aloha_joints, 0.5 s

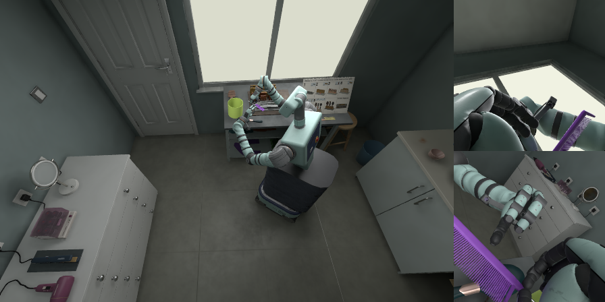R joints 57 39 6 105 131 -137 29, 530 -201 914, -2 10 -99, 35 93 9, 0, tips 15 30 91, 17 43 92, 6 36 57. L joints 54 1 -19 81 142 -69 -61, 485 -149 930, -18 -97 -19, 4 19 -98, 30, tips 12 -18 104, 18 -61 106, 3 -60 105. Torso joints 124. Base. Camera 11 900 1996, 34 -46 -82, -83 -55 -4
[0.938, 0.023, -0.331, 1.410, 2.472, -1.199, -1.062, 0.37, 0.012, -0.018, 0.104, 0.018, -0.061, 0.106, 0.003, -0.060, 0.105, 1.001, 0.674, 0.101, 1.836, 2.292, -2.384, 0.511, 0.00, 0.015, 0.030, 0.091, 0.017, 0.043, 0.092, 0.006, 0.036, 0.057, 0.124, 0.000, 0.000, 0.000]

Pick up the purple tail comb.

[0.933, -0.033, -0.342, 1.310, 2.598, -1.230, -1.169, 0.38, 0.012, -0.018, 0.104, 0.018, -0.061, 0.106, 0.003, -0.060, 0.105, 1.002, 0.673, 0.100, 1.835, 2.290, -2.384, 0.511, 0.00, 0.015, 0.033, 0.088, 0.017, 0.040, 0.090, 0.006, 0.036, 0.057, 0.124, 0.000, 0.000, 0.000]
